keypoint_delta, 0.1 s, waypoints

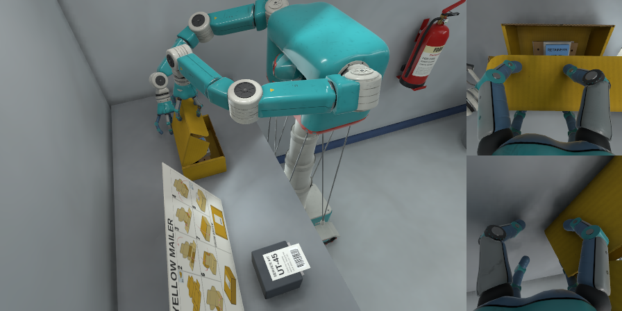R -322 851 914, 14 88 -46, 18 -48 -86, 80, tips 0 -46 123, 46 0 123, 0 47 123, -46 0 123. L -210 675 825, -6 100 -1, 89 5 -46, 81, tips 0 46 123, 52 0 123, 0 -48 123, -50 0 123. Base. Camera 891, -4 75 66, 100 6 0

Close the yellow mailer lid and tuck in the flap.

R500500500501497495501502503t500500500i500500500m500501500r500500500 L506507501491502503499499499t500500500i496500500m500501500r503500500 B500500500
